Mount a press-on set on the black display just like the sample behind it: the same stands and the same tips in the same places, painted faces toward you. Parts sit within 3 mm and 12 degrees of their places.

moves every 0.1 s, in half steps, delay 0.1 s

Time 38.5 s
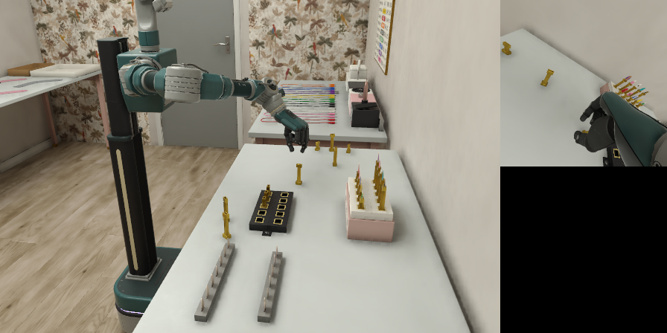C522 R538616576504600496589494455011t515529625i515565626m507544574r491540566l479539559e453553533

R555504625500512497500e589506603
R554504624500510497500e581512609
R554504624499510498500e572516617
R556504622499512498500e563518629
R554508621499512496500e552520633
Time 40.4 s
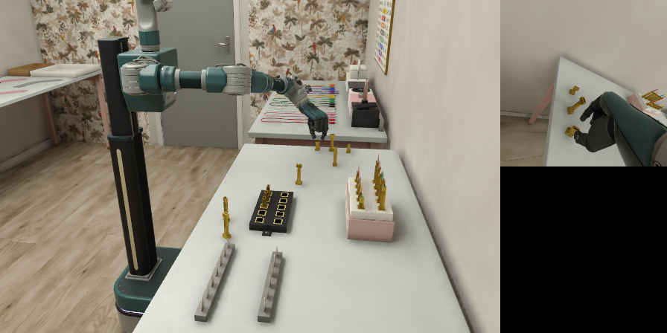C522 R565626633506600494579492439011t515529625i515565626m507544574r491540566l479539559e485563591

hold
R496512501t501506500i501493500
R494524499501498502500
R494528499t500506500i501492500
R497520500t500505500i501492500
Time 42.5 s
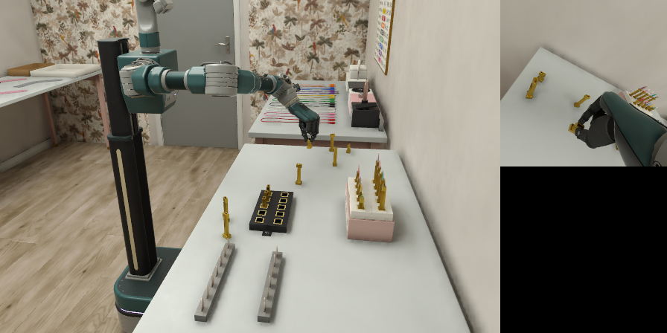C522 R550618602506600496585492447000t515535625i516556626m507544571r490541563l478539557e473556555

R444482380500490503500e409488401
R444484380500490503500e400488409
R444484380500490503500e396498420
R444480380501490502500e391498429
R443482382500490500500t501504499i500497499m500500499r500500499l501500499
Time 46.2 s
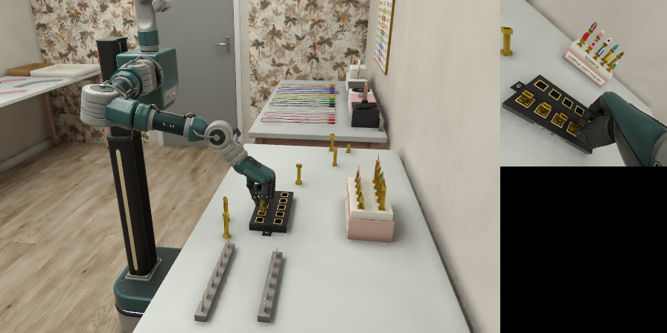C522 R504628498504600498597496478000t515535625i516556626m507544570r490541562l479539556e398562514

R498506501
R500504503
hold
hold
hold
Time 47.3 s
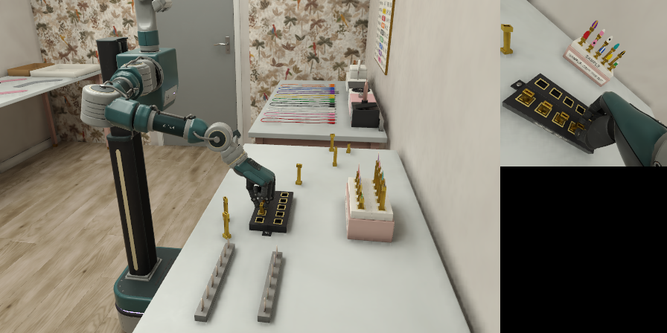C522 R504629498504600498597496478002t515533625i516557626m507544570r490541562l479539556e399563514

R504476512t500494500i499508500m500500502r500500501l500500501
R515462524500498500500t500496500i499506500r500500502l500500502
R536464553t500498500m500500502
R558476581499498498500m500500502r500500502l500500502
R571482600499496498500r500500502
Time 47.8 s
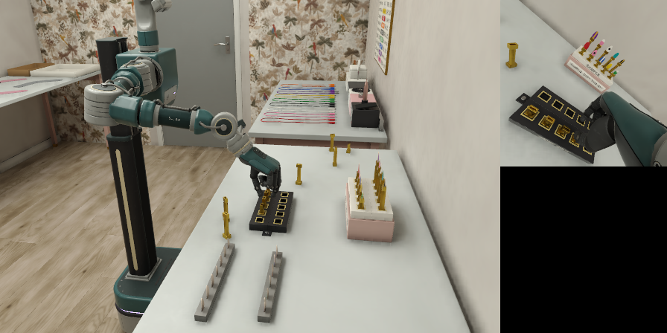C522 R510622506504600498598496479011t515528625i515564626m507544572r490541564l479539558e401562514

R572486604
R572484604502496499500
R572486601500496497500
R572486601499496498500
R572484604499496498500
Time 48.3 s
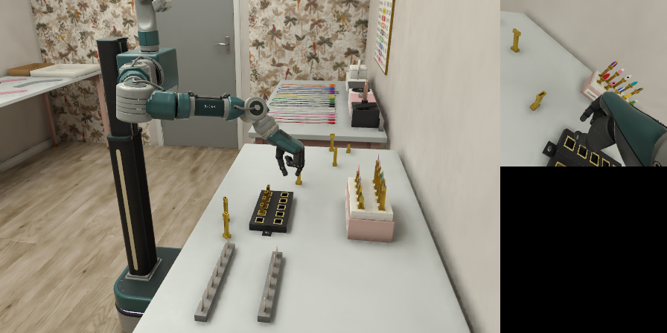C522 R529618532505600498598495482011t515529625i515565626m507544574r490541566l478539559e420561517

R573484603
R573484603500498497500
R573484603500496497500
R572484601
R572484601499496498500
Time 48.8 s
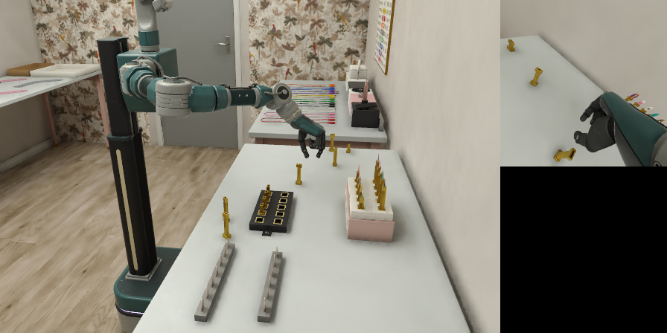C522 R549615559506600498599494485011t515529625i515565626m507544574r490541566l478539559e444562526

R572486604
R572486601500496497500
R569490598
R558500584500498497500
R545512569
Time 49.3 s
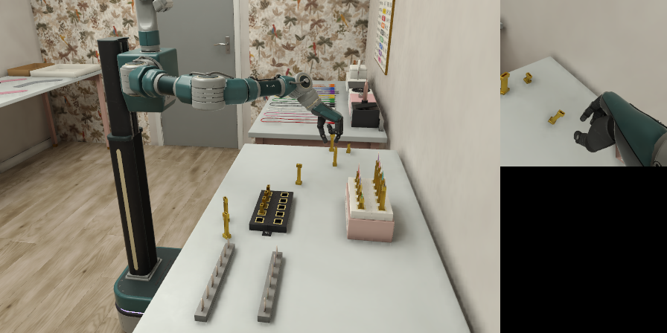C522 R568612585506600499599493487011t515529625i515565626m507544574r490541566l478539559e466562545

R527524540499498498500
R510528518
R498518504
R497504503
hold
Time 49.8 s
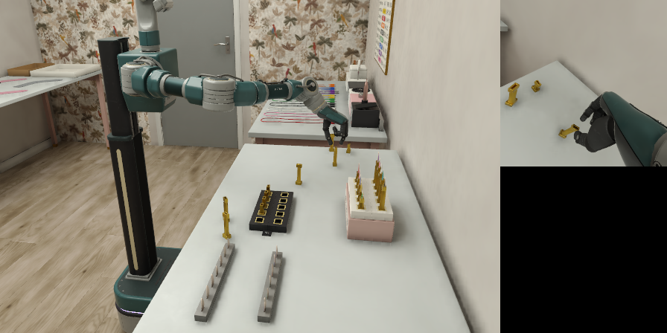C522 R573617592507600498599493489011t515529625i515565626m507544574r490541566l478539559e472566554

hold
hold
R498512501502500499500t500506500i501492500
R497524503502498499500
R497526503t500506499i501492499
R497518503t500506499i501492499
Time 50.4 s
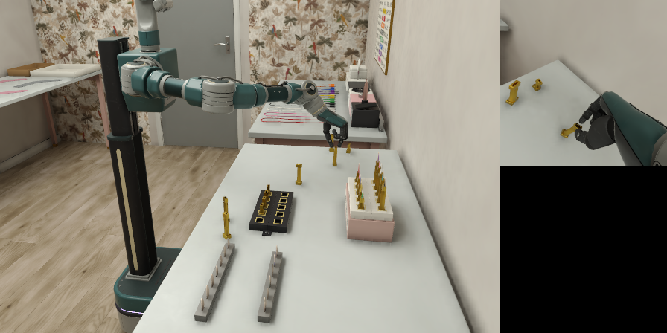C522 R573620592508600499599492489003t515533625i516558626m507544574r490541566l478539559e472567554

R497510503t500505500
R498506501t501502500i501496499
R498504501t501502499m500500499r500500498l501500499
Rm500500498l501500498
Ri500498499m500500497r500500498
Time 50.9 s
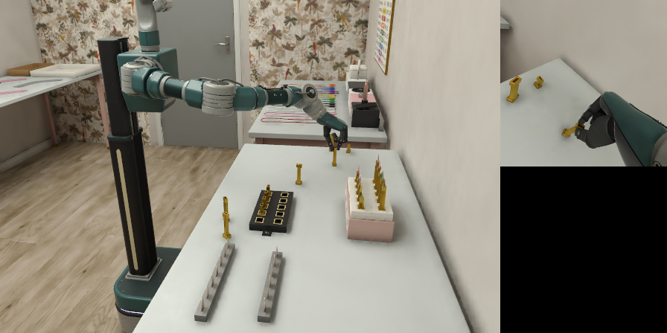C522 R573622592508600499599492489000t515535625i517555626m507544573r490541565l479539559e472569554

hold
R497498500
R490486488
R480472470
R462472438500502500500
R447484412500504500500e442488429
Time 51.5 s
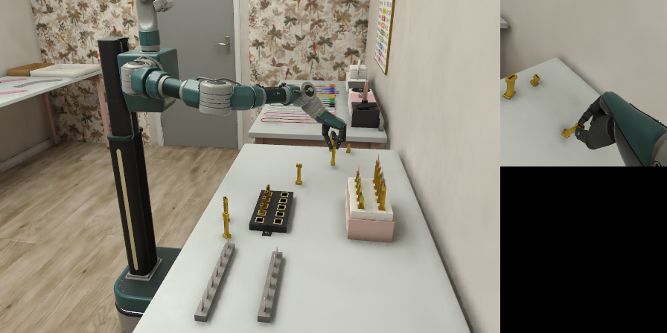C522 R571619587508600499599492489000t515534624i516555626m507544571r490541564l479539557e470568551

R438490396500504500500e434490425
R436490392500504500500e426494428
R436492392500504500500e423494434
R436494392500504500500
R437492394501504502500
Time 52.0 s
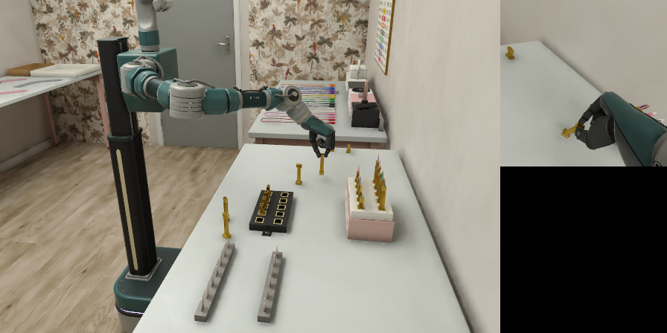C522 R555617559508600498599492485000t515534624i516555626m507544571r490541564l479539557e452565532

R439488393501504502500
R437492391498504501500
R436492392498504501500e421492466
R436492392500504500500e426490472
R437490391500504500500
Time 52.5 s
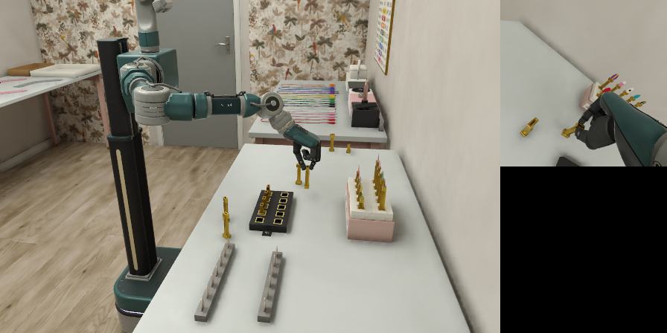C522 R538615530508600499598492482000t515534624i516555626m507544571r490541564l479539557e431564520

R437492391500504503500
R436492392500504503500
R436492392500504500500
R438492396500504500500
R447494409500504500500
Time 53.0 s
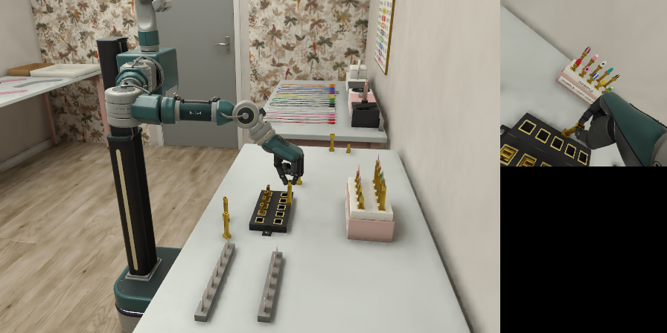C522 R522614501507600499597492478000t515534624i516555626m507544571r490541564l479539557e414564515

R456500427498504501500
R471510454
R485518479
R493516495
hold
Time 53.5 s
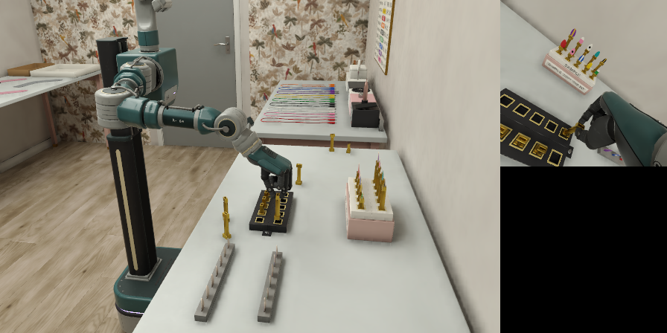C522 R514616486507600499597493477000t515534624i516555626m507544571r490541564l479539557e408564515

hold
hold
hold
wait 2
R500498503499498498500
R500500503499496496500
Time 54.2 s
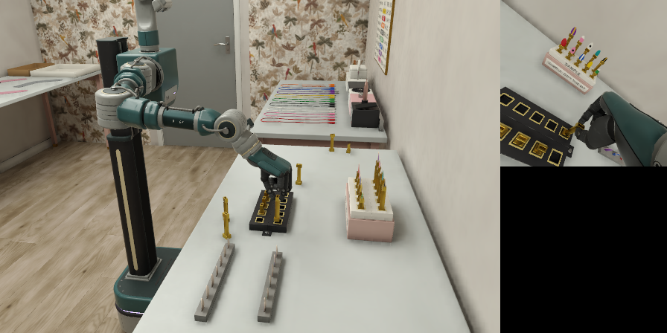C522 R514617486507600498597493477000t515534624i516555626m507544571r490541564l479539557e408564515

R498502504499496496500
R498504504
R498506504
R498508504
R498506504
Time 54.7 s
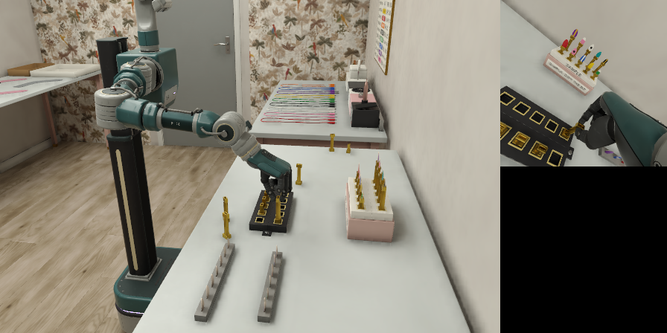C522 R514618486509600498597491479000t515534624i516555626m507544571r490541564l479539557e407565515

R500504503
R500504503
R498506504
R497504503
R497500503
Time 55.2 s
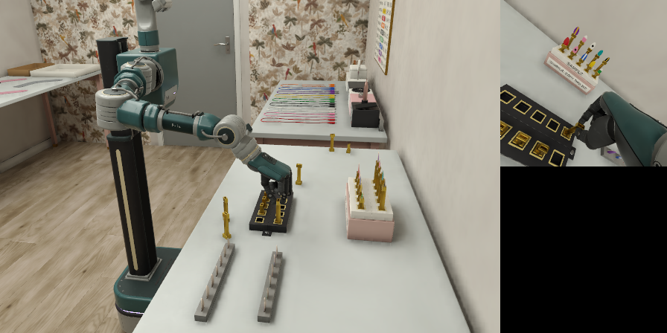C522 R514620486509600498597491479000t515534624i516555626m507544571r490541564l479539557e408565515

hold
hold
Rt500501500i500499500
Rt500499500i500499500
R498496504i500501500
R500494503t500498500i500502500
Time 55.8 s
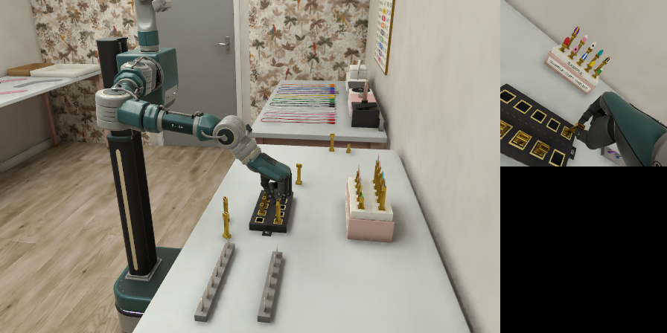C522 R514620486509600498597491479001t515534624i516556626m507544571r490541564l479539557e407565515

Rt500498500i500503500
R497492503500498500500t500497500i499503500
R488476507500494500500t500495500i499507500m500500502r500500501l500500501
R473462511500490500500t500497500r500500502
R440468521500474500500l500500502
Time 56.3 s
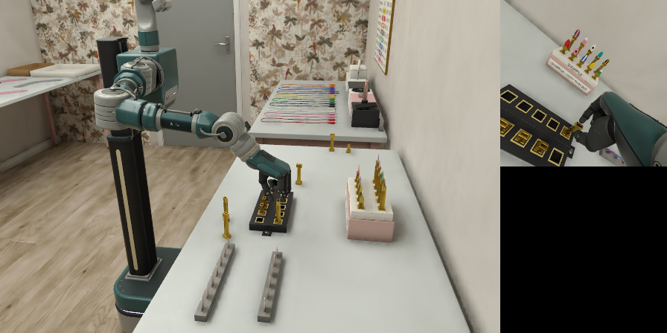C522 R513617487509600498598491482008t515529624i515561626m507544572r490541564l479539558e407565515

R406482530501458502500m500500502
R386492534501452502500r500500501
R385494536501450502500
R400500535501454502500
R420504529501462502500
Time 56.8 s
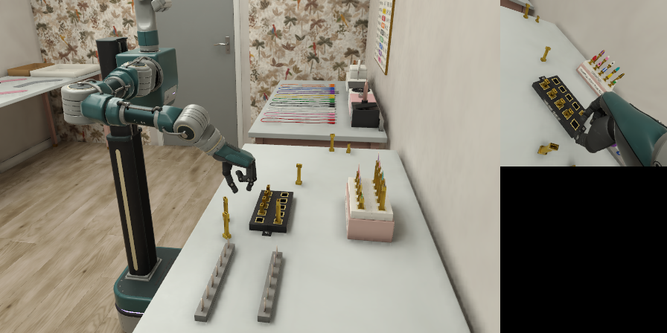C522 R488613494509600501598491519011t515529624i515564626m507544574r490541566l479539559e387561516

R448514519501476502500
R473522511501488502500
R489518506
R497506503
hold
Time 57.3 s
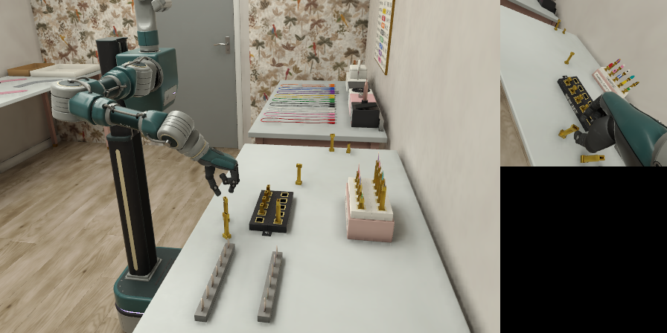C522 R479617497508600502594492533011t515529624i515564626m507544574r490541566l479539559e379559517

hold
hold
R500512503500498500500t500505500i501493500
R500524503
R498528504t500505500i501493500
R498520504t500505500i501493500
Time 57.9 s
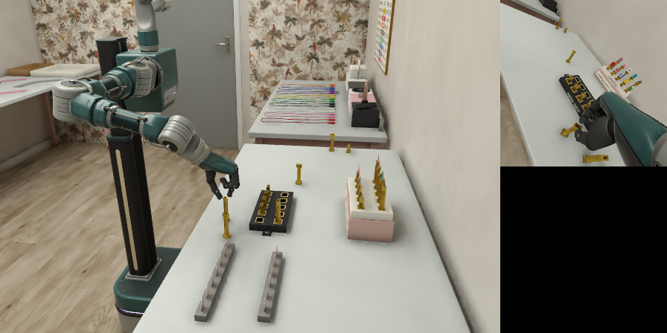C522 R479621497508600503594492534004t515533624i516559626m507544574r490541566l479539559e380560517

R498512504t500505500i501493500
R500506503t500505500
Rt500503499i500494498m499500499r500500499l500500499
R498500501502500499500i500495498m500500498r500500498l500500498
Rt501503498m500500497
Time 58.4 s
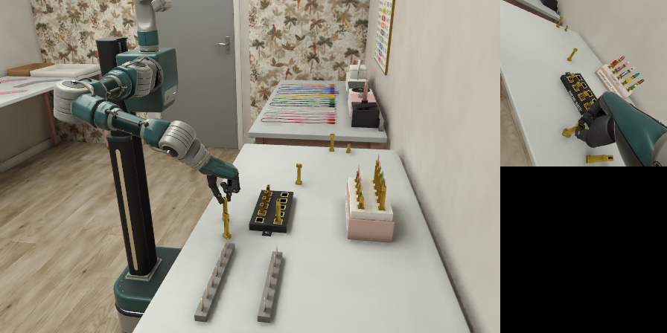C522 R479623497508600502594492534000t514534625i516554626m506544574r490541565l479539559e380560517

R497498503500500500500i500497499r500500498
R498498504
hold
R500494503
R503476503500502500500
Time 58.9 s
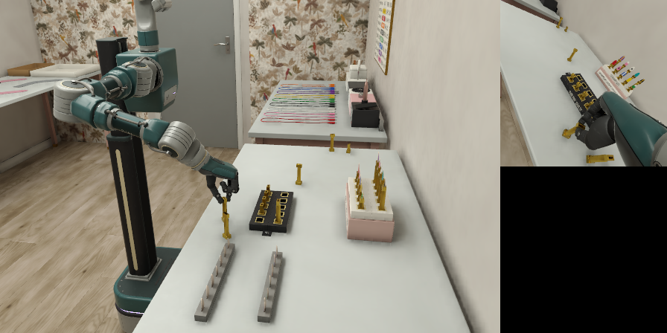C522 R479623497508600503594491534000t515534624i516555626m507544571r490540563l478539558e380560517

R510452502500504500500
R535436502500516500500
R564430500499528498500
R591442501499540498500
R607460501498546501500
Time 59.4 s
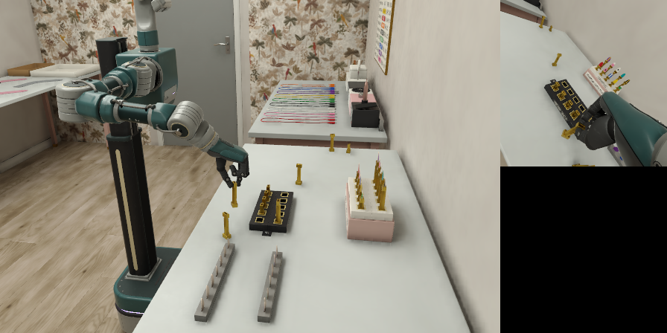C522 R488610497509600502598491520000t515534624i516555626m507544571r490540563l478539558e383560516

R612484502498548501500
R608502500499548498500
R581524501497538497500
R551542502497524497500
R521546501499512498500
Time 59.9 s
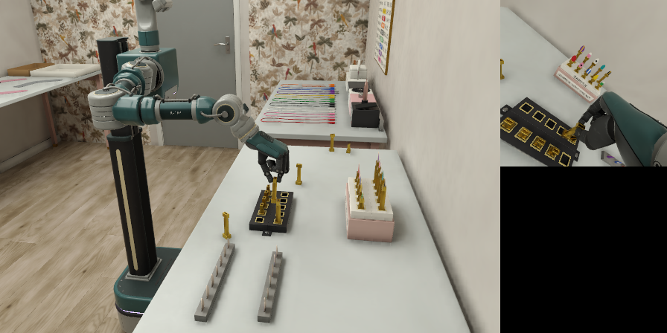C522 R514610497508600499598492482000t515534624i516555626m507544571r490540563l478539558e404565514

R506536501
R500518503
hold
hold
hold
hold
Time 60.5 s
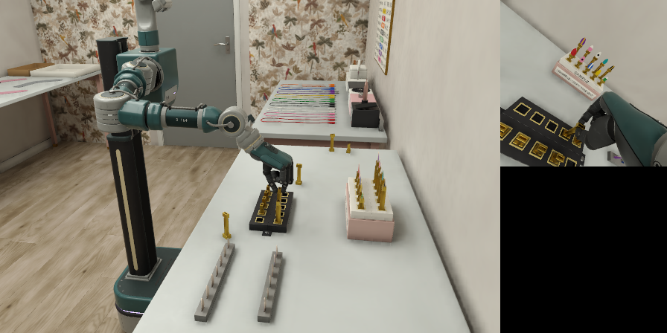C522 R516616496508600498597491479000t515534624i516555626m507544571r490540563l478539558e407567515

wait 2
R498500501499502498500
R500502503498504494500
hold
R498502504499502496500
hold
R500502503
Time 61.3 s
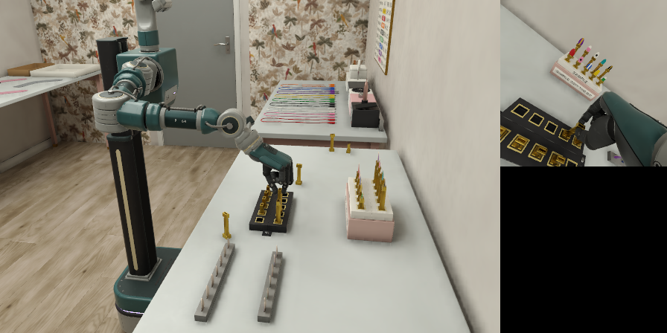C522 R516617496512599497597488477000t515534624i516555626m507544571r490540563l478539558e406567515

R500502503
R498504504
R497506503
R497506503
R500504503
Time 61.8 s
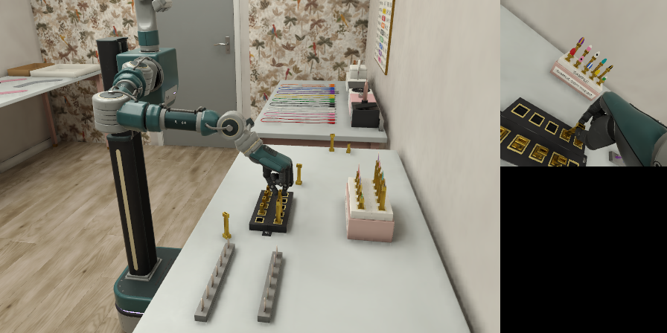C522 R516618496512599497596488476000t515534624i516555626m507544571r490540563l478539558e406567515

R500504503
R498504504
R497504503
R497502503
hold
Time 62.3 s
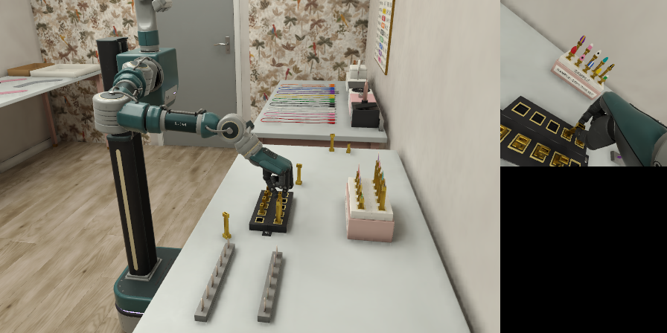C522 R516620496512599497596488476000t515534624i516555626m507544571r490540563l478539558e406567515

hold
Rt501503500i501497499m500500499r500500499l500500499
Rt500501500i500499500m500500499
R500496503t500499500i500501500m500500501r500500501l500500501
Ri500501500m500500501r500500501l500500501
R500494503t500498500i500502500
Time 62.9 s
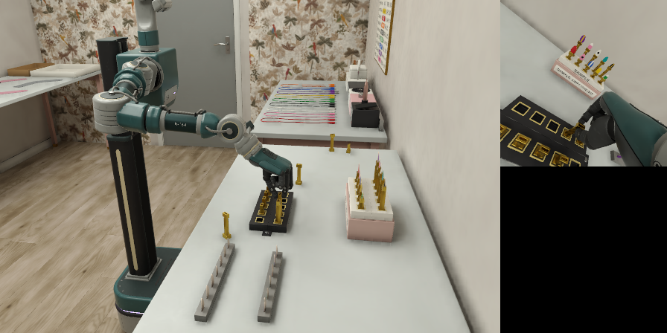C522 R516620496512599497596488476002t515533625i516556626m507544571r490540563l478539557e406567515

R497492503500498500500t500497500i499503500
R489476499500492500500t500494500i499507500
R477464490500484500500i499508499m500500501r500500501l501500501
R454470475500468503500t500498500m500500502r500500502
R430486461499454506500t501501500
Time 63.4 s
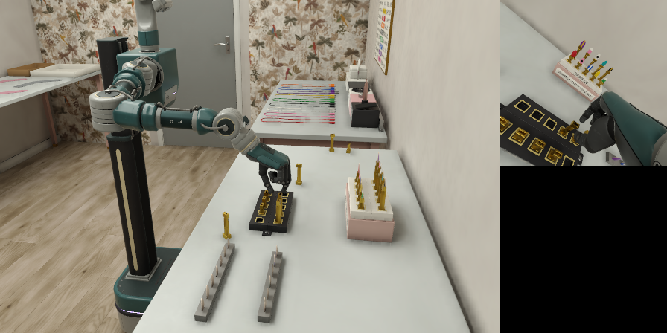C522 R513615495512599498598488485011t515527624i515563626m507544572r490540564l479539558e404566515

R419494455501442504500i500501500m500500502l500500501
R414494454500438503500t500501500
R414494454500436503500
R415494456500436503500
R424498461501442502500e537502498
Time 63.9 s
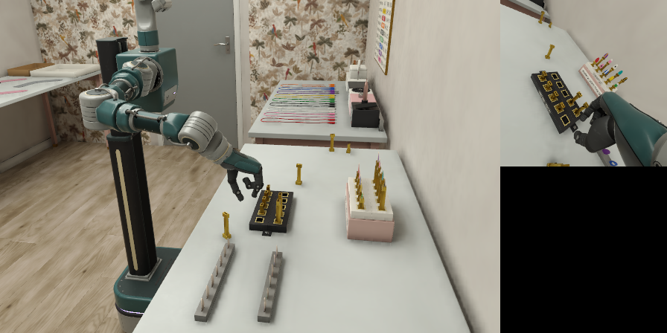C522 R492614482509600503592491537011t515529624i515565625m507544574r490540566l479539559e398565514

R435504468500452503500e544504500
R457512478500468503500
R474524493500482503500
R489518499
R494506502500498503500
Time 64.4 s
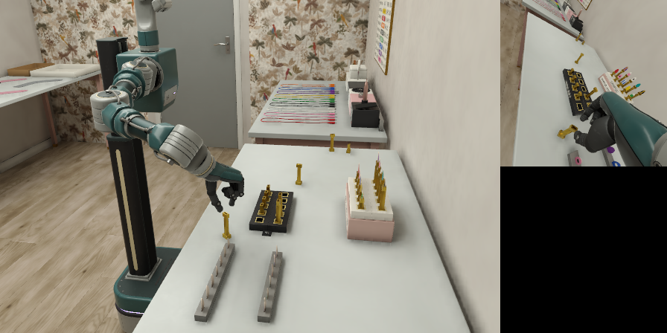C522 R480617476508600505576491564011t515529624i515565625m507544574r490540566l479539559e405566515

hold
hold
hold
R499510506t500505500i500495500
R498524507
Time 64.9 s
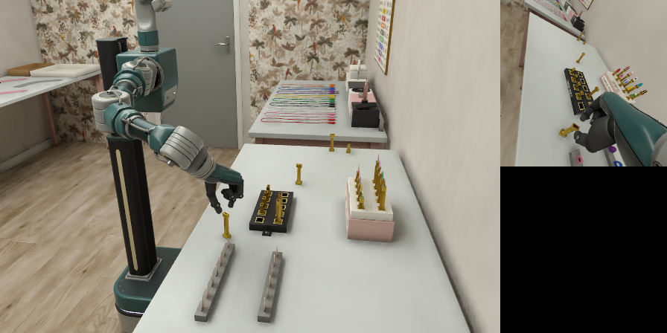C522 R480617476507600505576492564011t515529624i515564625m507544574r490540566l479539559e406566515

R498526507t500505500i500495500
R497518505t500505500i501494500
R498510504t500505500i501495500
R498506504t500505500i501494500
Rt500502499i500497499
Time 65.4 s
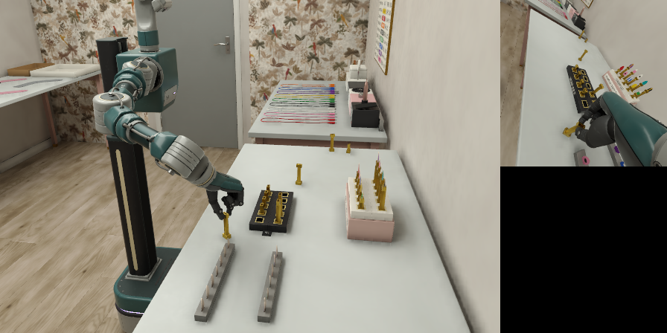C522 R480623476507600505576492564000t515536625i516557626m507544574r490540566l479539559e406568515

Rt500502498i500496498m500500498r500500499l500500499
Rm500500497r500500498l500500498
Rt501503499
R498492504i500498500m500500498r500500498
R498470504
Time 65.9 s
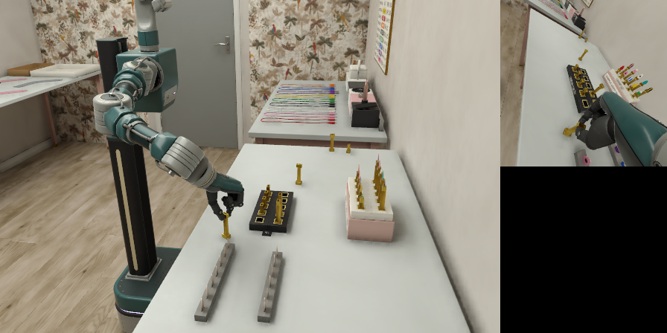C522 R480623476507600505576492564000t515535624i516556625m507544572r490540564l478539558e406568515

R501444504
R506412508500504500500
R515390516500510500500
R530382527499522498500
R544390539499532498500
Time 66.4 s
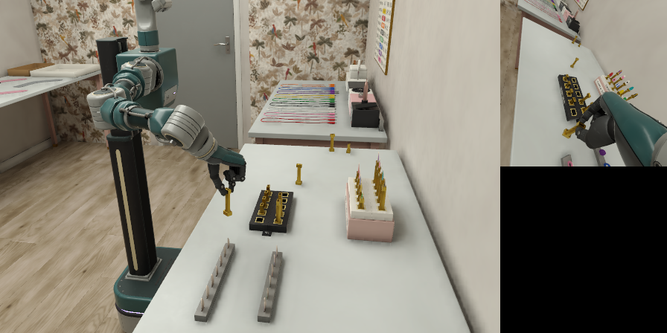C522 R483603478507600505580492560000t515536624i516557626m507544571r490540563l478539557e404564514

R561408553500544497500
R574430563500554497500
R582458570500560497500
R585484573500562497500
R584518571500560497500
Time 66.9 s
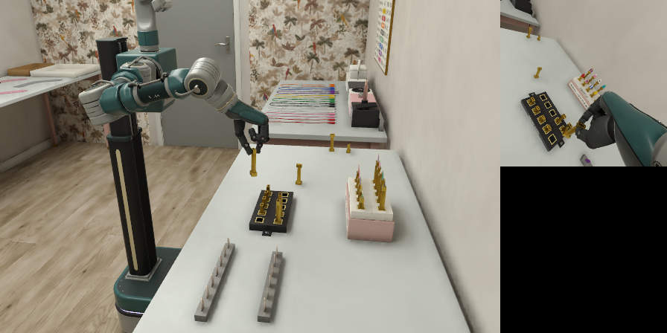C522 R501585492509600501598491519000t515536624i516557626m507544571r490540563l478539557e400561514

R578550568500556497500e524504498
R560584555500544497500e520508499
R540604540500530497500e514514501
R518604522502518499500
R506590513502508499500
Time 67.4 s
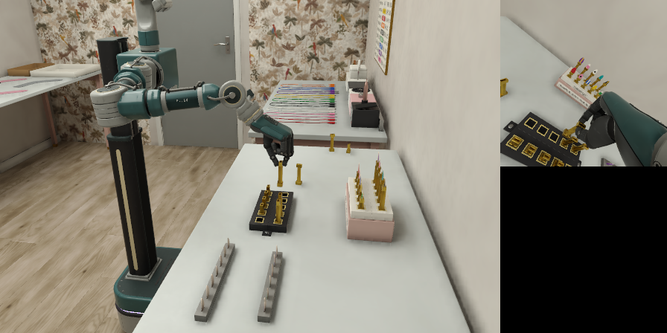C522 R517603505510600498597490480000t515536624i516557626m507544571r490540563l478539557e406563515

R501566507
R498544504499502498500
R497520503
R497506503
hold
